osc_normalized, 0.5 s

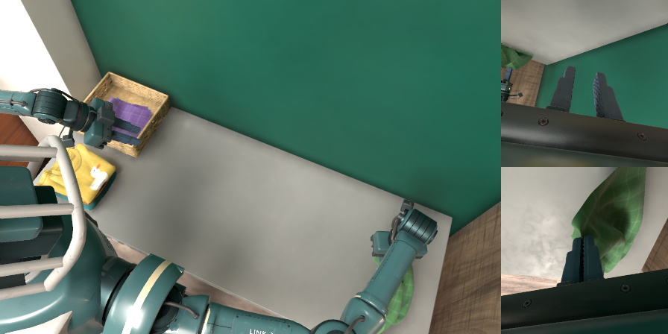R 402 -632 929, 1 -2 -100, 34 -94 2, 2. L 415 60 1023, 38 -65 -66, 86 50 0, 25. Base. Camera -15 -396 1911, 46 15 -88, 39 -92 5

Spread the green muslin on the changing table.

[0.117, 0.375, 0.444, -0.044, -0.067, 0.352, 1.00, 0.000, 0.000, 0.000, 0.000, 0.000, 0.000, 0.55, 0.000, 0.000, 0.000]
